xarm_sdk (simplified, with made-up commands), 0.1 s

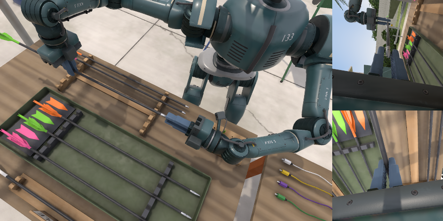R 292 -605 1018, 0 1 -100, -95 30 0, 7. L 405 -249 1023, -30 -95 0, 8 -3 -100, 15. Base. Camera 664 -260 1517, -50 -1 -87, -17 98 9
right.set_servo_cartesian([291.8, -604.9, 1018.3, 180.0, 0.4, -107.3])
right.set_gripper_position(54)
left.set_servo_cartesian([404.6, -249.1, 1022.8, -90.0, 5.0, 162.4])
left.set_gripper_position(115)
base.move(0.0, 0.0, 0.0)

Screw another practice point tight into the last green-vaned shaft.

right.set_servo_cartesian([291.6, -604.7, 1018.3, 180.0, 0.4, -107.3])
right.set_gripper_position(0)
left.set_servo_cartesian([404.7, -248.3, 1023.5, -90.2, -23.9, 162.5])
base.move(0.1, 0.1, 0.0)
